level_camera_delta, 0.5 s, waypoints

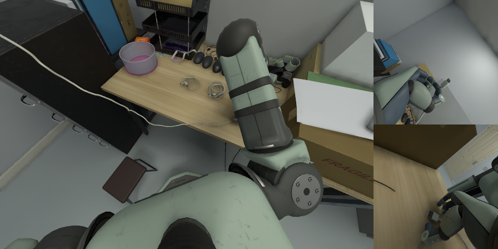R 253 524 321, 0 100 -2, 10 -2 -100, 30, tips 13 10 91, 13 69 91, 5 37 62, -8 34 55. L -366 -78 219, 89 -38 25, 28 1 -96, 0, tips 14 -31 91, 16 -43 92, 5 -36 59, -8 -35 52. Camera 1282, 0 88 48, 100 0 0

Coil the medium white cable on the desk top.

R481475496501535500500t500500500i500500500m500500500r500500500 L500500500t501495497i501505497m500500500r500500500
